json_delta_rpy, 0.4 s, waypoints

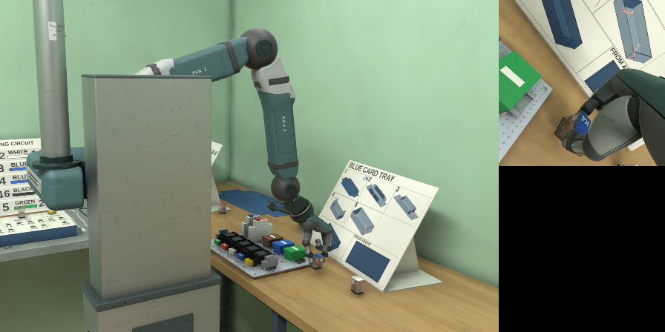R -36 -499 45, -11 4 -99, -6 -100 -3, 11, tips 15 29 124, 16 66 125, 6 44 68. Base. Camera -1063 362 556, 83 -52 -19, -52 -85 2

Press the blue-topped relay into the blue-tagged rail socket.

{"arm": {"position": {"x": 2.1, "y": 36.1, "z": 19.8}, "rotation": {"roll": 11.1, "pitch": -13.1, "yaw": -27.2}, "grip": 0.00, "thumb": {"thumb_x": 1.9, "thumb_y": 21.1, "thumb_z": -6.8}, "index": {"index_x": 2.8, "index_y": -20.7, "index_z": -7.0}, "middle": {"middle_x": 0.0, "middle_y": 0.1, "middle_z": -4.3}}, "base": {"forward": 0.1, "left": 0.0, "turn_left": 0.0}}
